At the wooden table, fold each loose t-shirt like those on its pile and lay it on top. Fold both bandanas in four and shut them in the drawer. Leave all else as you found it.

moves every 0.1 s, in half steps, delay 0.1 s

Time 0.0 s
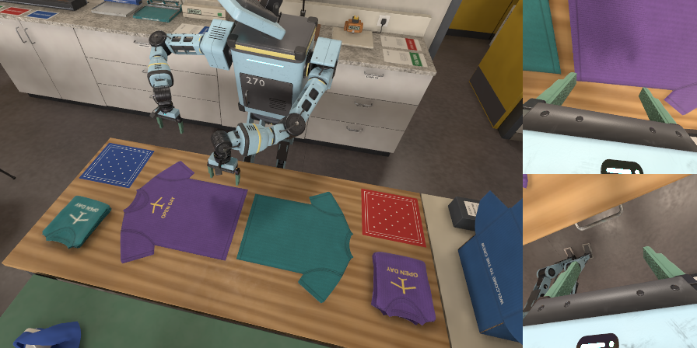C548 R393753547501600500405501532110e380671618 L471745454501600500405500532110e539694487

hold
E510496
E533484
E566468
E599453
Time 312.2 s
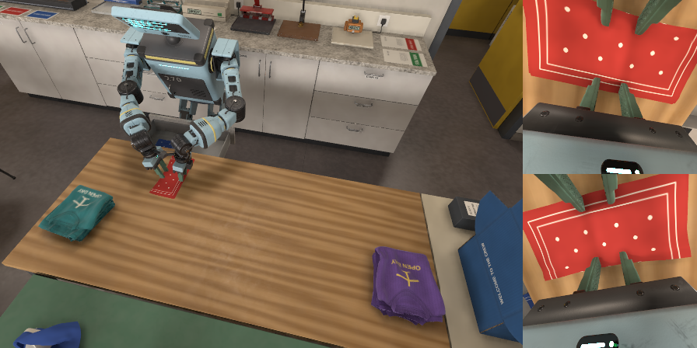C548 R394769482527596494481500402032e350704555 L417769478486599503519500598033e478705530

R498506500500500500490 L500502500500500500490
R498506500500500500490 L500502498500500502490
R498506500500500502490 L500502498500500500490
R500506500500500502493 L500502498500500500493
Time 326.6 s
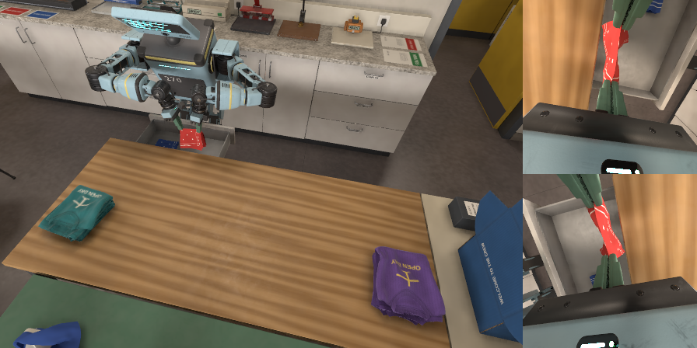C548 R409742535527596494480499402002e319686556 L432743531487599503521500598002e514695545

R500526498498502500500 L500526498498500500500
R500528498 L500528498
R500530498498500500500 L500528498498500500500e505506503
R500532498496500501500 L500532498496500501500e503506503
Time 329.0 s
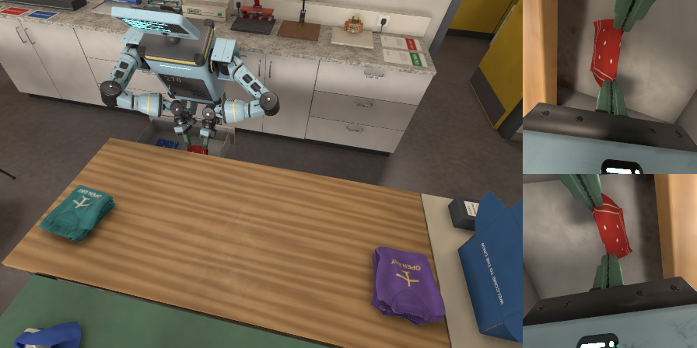C548 R412782548522592469480473406002e327708556 L434782544481595477520527594002e520714555

R506528529 L506528529502500500500
R506526527 L506528527
R505526525 L505526525
R505526523 L505524525
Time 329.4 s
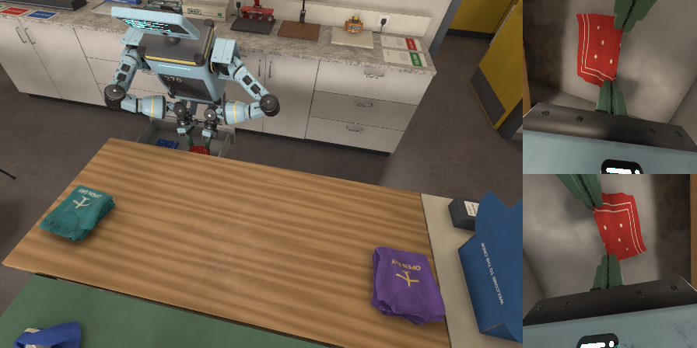C548 R413788555522593470480474406002e329714557 L436789550481596478520526595002e521718557

R505524523502500500500 L505524523
R505522523 L505522522502500500500
R505522522 L505522522
R504520520 L504520520
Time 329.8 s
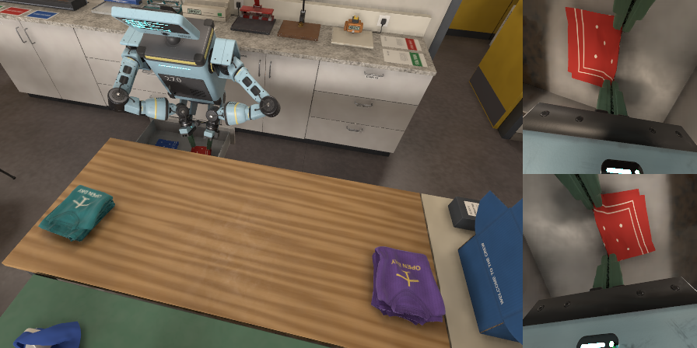C548 R414793560522593471480475405002e331718559 L437794555482596478520525595002e521721559

R504518518 L504518518
R504516518502500500500 L504516518
R503516516e507508503 L503516516502500500500
R503514514 L502514512
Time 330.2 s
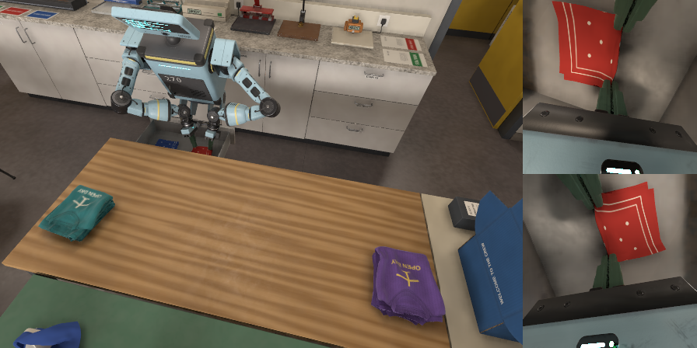C548 R415797564522593471480476405002e333721560 L438798560482596479520525595002e521724561

R502508508 L502508508
hold
hold
hold
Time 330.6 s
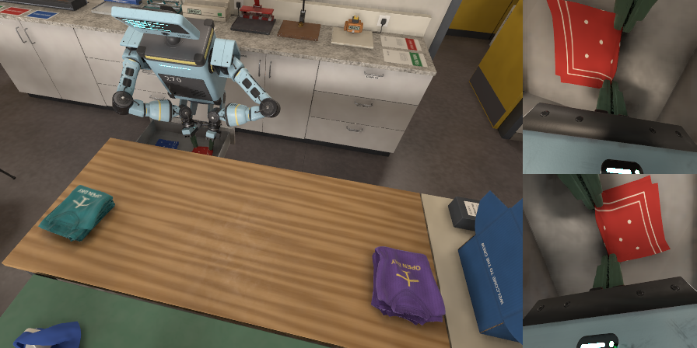C548 R415799565522593471480476405002e333722560 L438799561482596479520524595002e521724561

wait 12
R500500500500500500515 L500500500500500500514
R500500502502500500500 L500500502502500500500
hold
R501500504504500499500 L500500502502500500500
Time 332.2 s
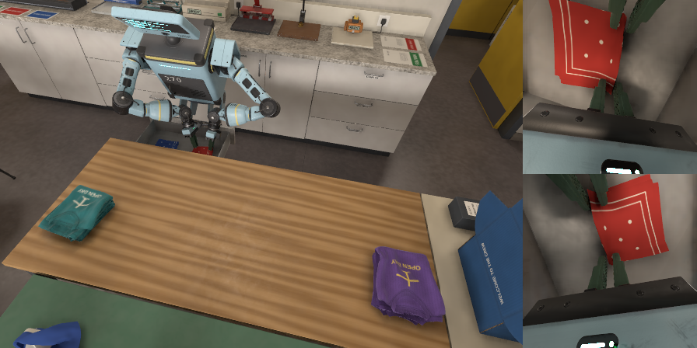C548 R415799566522593472480476405017e333722560 L438799561482596480520523595016e521724561

R502500508508500498500 L502500508506500499500
R502500510510500498500 L502500512512500498500
R503500514514500497500 L503500514516500497500
R503500516516500497500 L503500516516500497500
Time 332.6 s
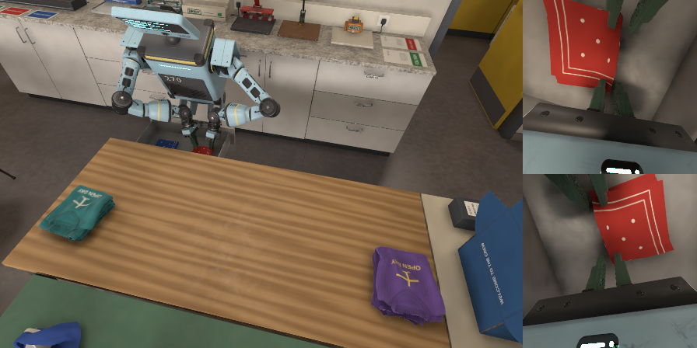C548 R416799568524595478480483404017e332722560 L438799563483598486520517596016e521723561

R504498518518500496500 L504498518518500496500
R503494516518500496500 L503494516518500496500
R502480510514500497500 L502478510514500497500
R500464502510500498500e492474490 L500464502510500498500e501476487
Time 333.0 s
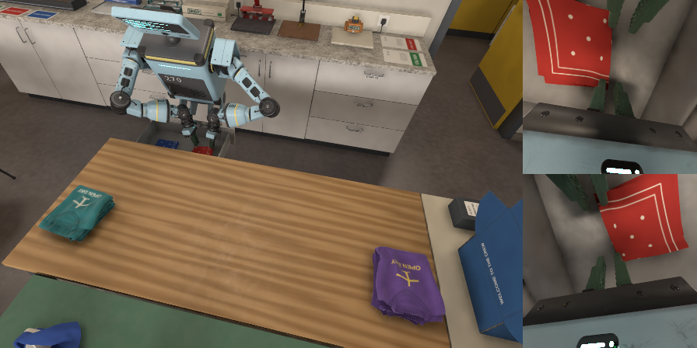C548 R416798571526596490479495402017e330722560 L439798566486599499520504598016e521721559

R499454496506500499500e491466488 L499456496e503472487
R498454492e492468490 L501454494502500500500
R498460492502500500500 L499460494502500500500
R499468496 L499468494
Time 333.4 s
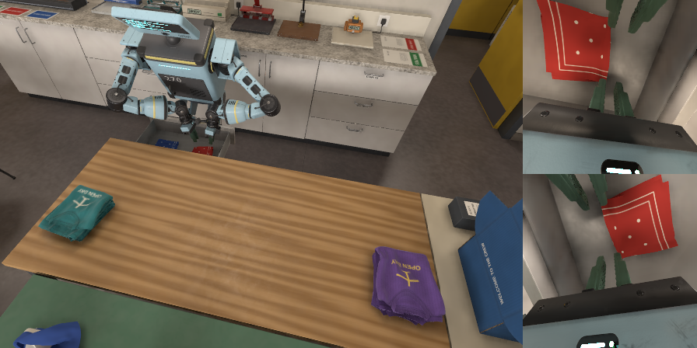C548 R416788570527596494479499402017e328715558 L439788565486599502520501598016e521716557

R499482496 L499482496
R500494498
hold
L500500500
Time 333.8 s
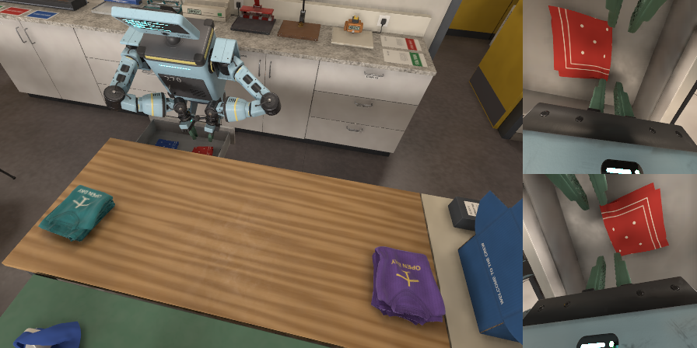C548 R416785569527596494479500402017e328714558 L439785565486599502520501598016e521715557

R498498500500500500512 L500498498500500500514
R493490497496500501500 L499486488
R485480495492500502500 L501472477
R478474494491500504500 L503462467
R476470493489500504500 L504458460
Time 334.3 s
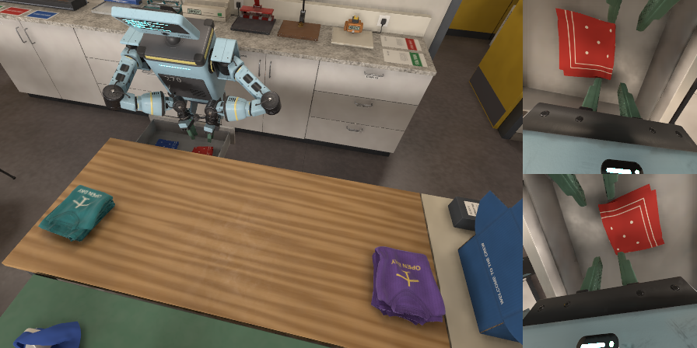C548 R414781569526596490479496402029e326711557 L439781561486599502520501598030e522711556

R472466492485500505500 L505454454
R466464493485500505500 L505450448502502500500
R460466494483502506500 L508450441
R456472495481502506500e484470499 L509452437500500500500
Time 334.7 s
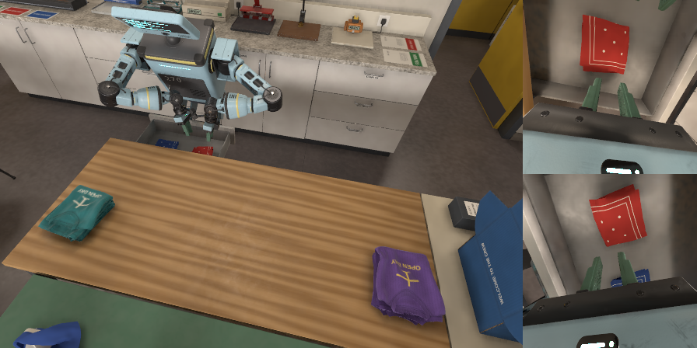C548 R407774567523595480480484403029e321704557 L440770550486599503521500598030e524705556

R454480497481500508500e484470499 L511452434
R454484497481500508500 L510454432
R455488499483502508500 L511458434
R455490499483502508500 L509458439
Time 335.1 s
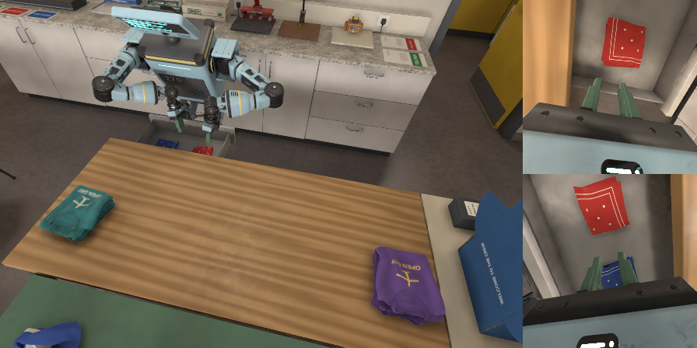C548 R397769567518592466480469407029e317699557 L442760536486599503521500598030e524699555

R459492500483502508500 L509462445
R465492501485500505500 L508466449e492482490
R469494500489500504500 L507470456e494482491
R473494500491502504500 L507476464
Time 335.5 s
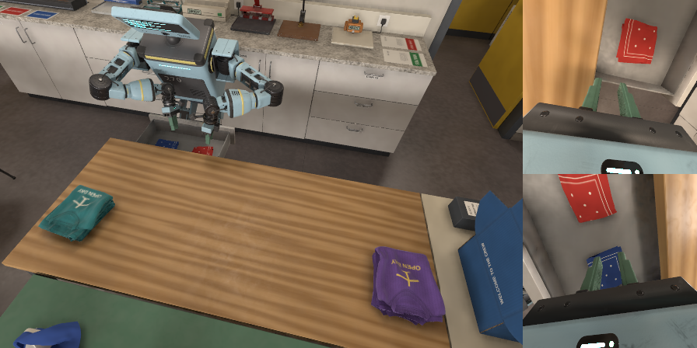C548 R388768567513588455481458411029e314698558 L444751524486599503521500598030e522696553

R486496501 L504488481
hold
hold
L500500500
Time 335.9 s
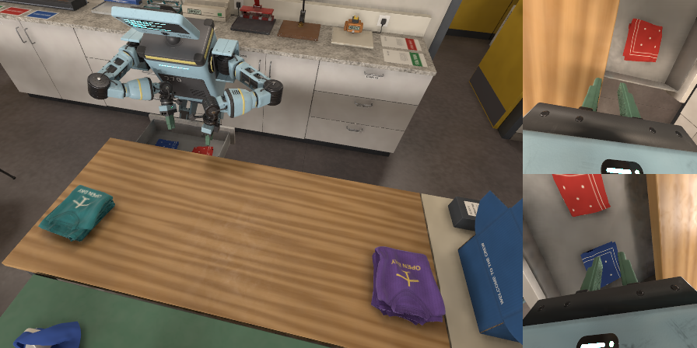C548 R385767567512587452481455413029e314698558 L445749520486599503521500598030e522695552

hold
R498502500
R498502502
hold
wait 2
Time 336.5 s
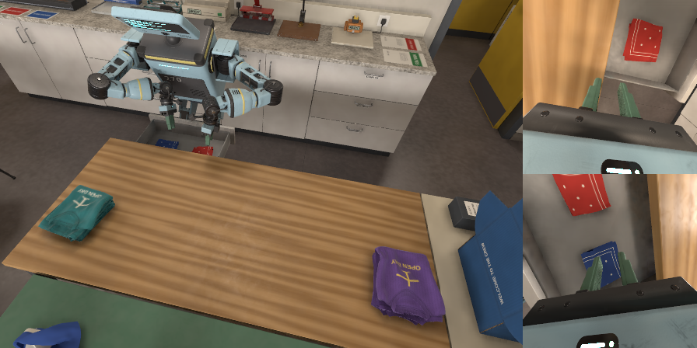C548 R385767567512587452481455413029e314698558 L445749520486599503521500598030e522695552

B496501500
B487503500
B474506500
B461510500
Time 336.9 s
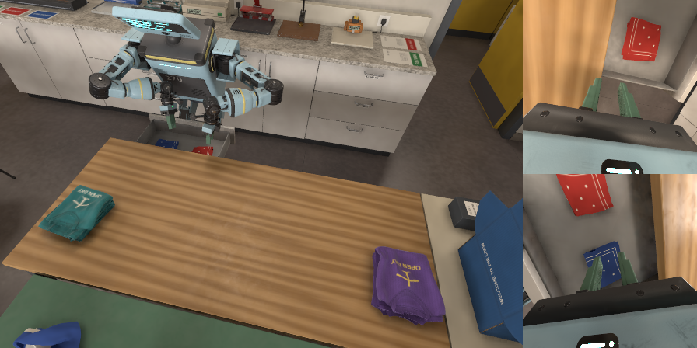C548 R387767571512587453481455413029e316698563 L447750524486599503521500598030e524695557

R503498505498500502500 B451513499
B445514499
B442514499
B443514500
